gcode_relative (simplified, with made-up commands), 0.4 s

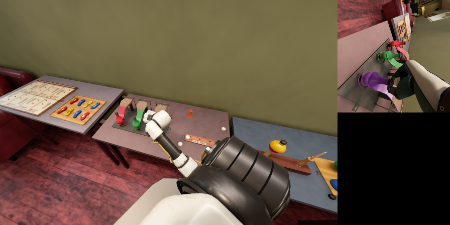R 469 -323 165, 28 -52 -81, 87 50 -2, 8, tips 17 31 124, 15 62 126, 7 45 63, -10 43 56, -22 42 51. Base. Head -44 46. Camera 50 -60 758, 50 -48 -73, -69 -72 0

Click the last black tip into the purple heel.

G91 G1 X-0.4 Y0.2 Z0.3 A0.0 B0.0 C0.0 S15.9
M100 (thumb) -2.6 -27.6 7.7
M100 (index) -3.6 28.3 8.6
